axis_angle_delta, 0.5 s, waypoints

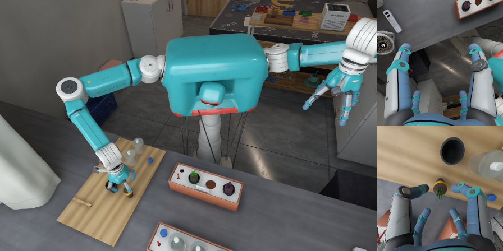R 393 -421 122, 0 0 -100, -61 79 0, 61, tips 0 -37 123, 37 0 123, 0 38 123, -37 0 123. L 389 302 501, 0 0 -100, 0 -100 0, 126, tips 0 73 123, 73 0 123, 0 -73 123, -73 0 123. Base. Camera 866 -138 967, -68 1 -73, 6 100 -4

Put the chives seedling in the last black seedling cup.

right position: 0.0 0.0 -5.1; gripper: 4.5; thumb: 0.0 1.0 0.0; index: -0.8 0.0 0.0; middle: 0.0 -0.8 0.0; ring: 0.8 0.0 0.0
left position: 0.0 0.0 0.0
base: 0.0 0.0 0.0
